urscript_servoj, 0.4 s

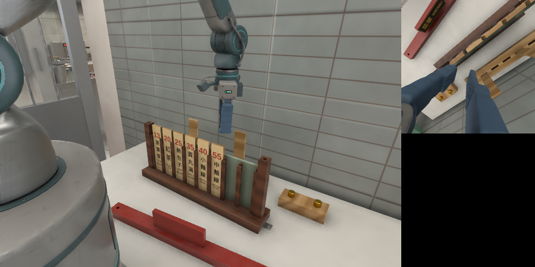R joints -7 37 108 1 35 44, 554 64 265, 0 1 -100, 61 79 1, 25. Torso joints 310. Base. Camera 102 -425 534, 54 74 -40, 80 -60 0
servoj([-0.1167, 0.6436, 1.8810, 0.0205, 0.6129, 0.7599])
rq_move(185)
set_torso([0.310])
set_base([0.000, 0.000, 0.0000])

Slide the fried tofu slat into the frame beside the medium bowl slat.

servoj([-0.1315, 0.7035, 1.7672, 0.0251, 0.6740, 0.1605])
set_base([0.000, 0.000, 0.0001])
